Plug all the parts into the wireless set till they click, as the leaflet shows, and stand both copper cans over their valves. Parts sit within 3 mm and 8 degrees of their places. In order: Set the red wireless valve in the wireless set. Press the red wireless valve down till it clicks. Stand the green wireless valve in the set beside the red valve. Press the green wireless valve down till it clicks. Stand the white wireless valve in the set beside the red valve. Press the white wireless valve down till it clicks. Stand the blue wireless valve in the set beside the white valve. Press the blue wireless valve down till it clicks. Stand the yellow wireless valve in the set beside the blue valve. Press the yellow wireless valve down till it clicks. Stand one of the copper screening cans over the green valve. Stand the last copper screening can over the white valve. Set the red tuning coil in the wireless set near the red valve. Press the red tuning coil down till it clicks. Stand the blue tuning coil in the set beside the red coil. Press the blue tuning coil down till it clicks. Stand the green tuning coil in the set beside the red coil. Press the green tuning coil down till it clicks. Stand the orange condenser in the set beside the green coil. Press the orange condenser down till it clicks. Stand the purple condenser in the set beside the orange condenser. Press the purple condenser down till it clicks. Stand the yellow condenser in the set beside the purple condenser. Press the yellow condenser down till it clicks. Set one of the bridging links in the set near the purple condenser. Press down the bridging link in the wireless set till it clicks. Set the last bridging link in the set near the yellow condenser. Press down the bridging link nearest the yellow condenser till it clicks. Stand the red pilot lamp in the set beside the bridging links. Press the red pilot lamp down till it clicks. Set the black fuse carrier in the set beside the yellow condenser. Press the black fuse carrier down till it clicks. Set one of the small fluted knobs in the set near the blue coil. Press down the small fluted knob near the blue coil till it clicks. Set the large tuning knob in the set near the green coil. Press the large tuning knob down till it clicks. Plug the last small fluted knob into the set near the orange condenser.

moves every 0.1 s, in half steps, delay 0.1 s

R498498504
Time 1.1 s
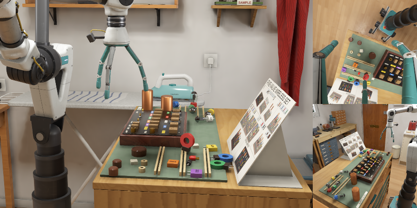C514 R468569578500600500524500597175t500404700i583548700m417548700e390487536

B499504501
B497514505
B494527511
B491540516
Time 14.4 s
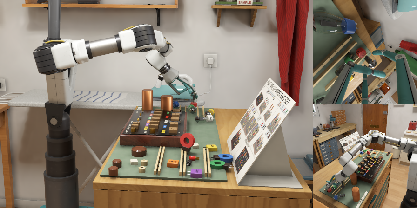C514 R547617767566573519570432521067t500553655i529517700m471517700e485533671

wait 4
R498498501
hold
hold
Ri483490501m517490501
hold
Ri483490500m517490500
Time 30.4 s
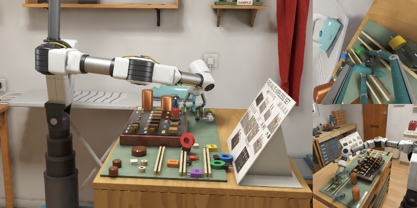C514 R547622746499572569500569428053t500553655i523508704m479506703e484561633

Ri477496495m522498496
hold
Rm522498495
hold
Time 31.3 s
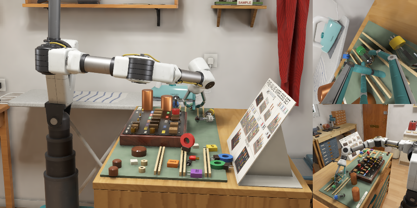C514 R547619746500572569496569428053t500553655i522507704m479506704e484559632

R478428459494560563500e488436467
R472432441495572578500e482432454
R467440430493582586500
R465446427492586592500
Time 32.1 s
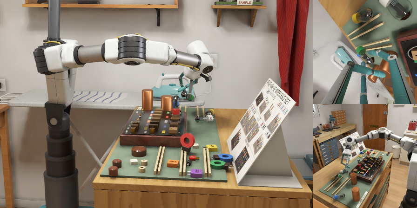C514 R538600727493573568406517471053t500553655i522507704m479506704e478539618

R470460431485590592500e467440467
R471462429482590592500e463436470
R469462426482590592500e465442471
R467464423481590590500e464462464
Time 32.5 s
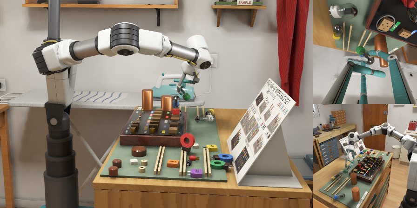C514 R533594715489574566408467521053t500553655i522507704m479506704e472529612

R467468420480586586500e462482454
R467472420480580578500e463494452
R471486429482566567500e471510457
R476502443486552552500e479518464
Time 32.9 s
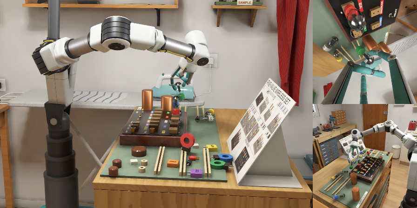C514 R528590702485574565452437561053t500553655i522507704m479506704e465524605

R484524464491534536500
R490538483494520522500
R495534496
hold
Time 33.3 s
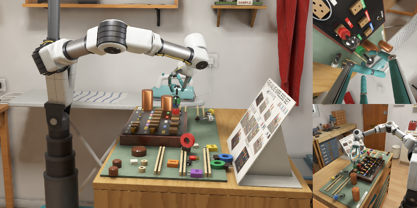C514 R526594695483574565478433571053t500553655i522507704m479506704e463527601

hold
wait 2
R498500501
R498502501
R498504501502500499500
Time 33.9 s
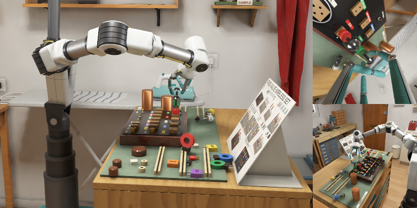C514 R526595695482574564479433572053t500553655i522507704m479506704e463528601

R498506501
R498506501
R498506501
R497506502
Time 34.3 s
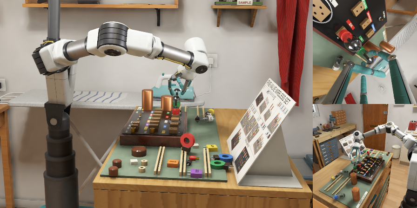C514 R526597695483574565479433571053t500553655i522507704m479506704e463529600

R497506502
R497508502
R498508501
R500508503
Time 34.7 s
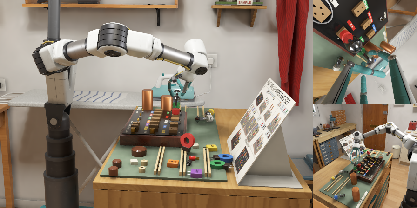C514 R526598695483574565479433571053t500553655i522507704m479506704e463529600

R500506503
R498506504
R497506502
R497506502
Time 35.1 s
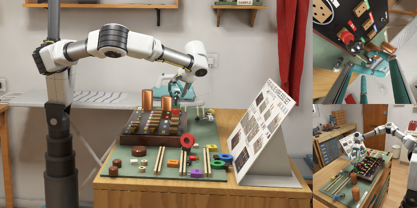C514 R526600695483574565479433571053t500553655i522507704m479506704e464530600

R498506501
R498506501
R500508503
R498508504
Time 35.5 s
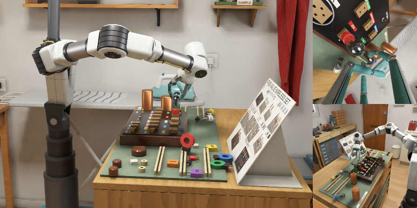C514 R526600695483574565479433571053t500553655i522508704m479507704e464531600

R498498504
hold
hold
hold
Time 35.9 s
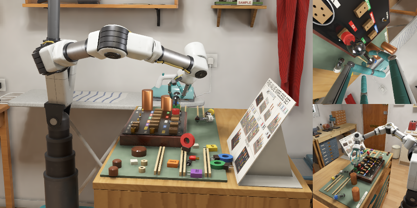C514 R526601695483574565479433571053t500553655i522508704m479507704e464531600

hold
hold
Ri509505500m488507500
Ri515508500m481511500
Ri519511499m480511499
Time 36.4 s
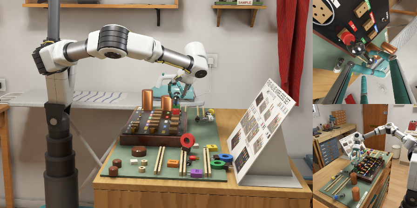C514 R526601695483574565479433571057t500553655i524510704m476510704e464531600

Ri509506499m491506499
Ri496501497m505500497
Ri491498497m510498497
Ri493499497m508498497
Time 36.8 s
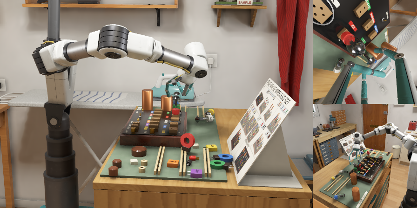C514 R526601695483574565479433571074t500553655i534517702m465518702e464531600

hold
Ri499501499
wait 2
R497482500495502496500
R498466497487502492500
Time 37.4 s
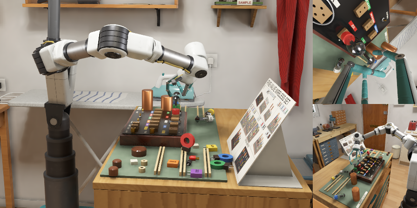C514 R526601695483574565479433571067t500553655i529517700m471516700e464531600

R490450497473504480500e481448501
R481442501459504470500e473420510
R469440508446506463500e465392523
R459444512439508460500e465384537
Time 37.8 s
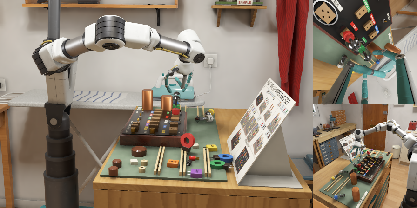C514 R525594694493584553474447581067t500553655i529517700m471516700e461523600

R454458516443508465500m500501499e468392545
R458472513451506469500
R470496509465504479500
R482514506477502485500e497470527
